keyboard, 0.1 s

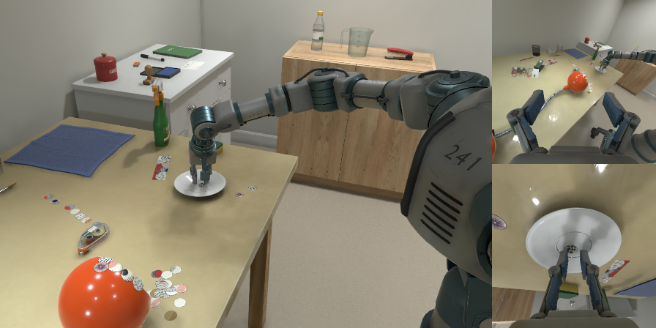R -117 653 1067, -11 94 32, -98 -4 -20, 21. L -160 326 160, -37 22 90, 89 -19 41, 96. Base. Camera 685, 1 49 87, 100 -2 0

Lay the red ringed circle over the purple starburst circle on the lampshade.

R> a1 r12 s3
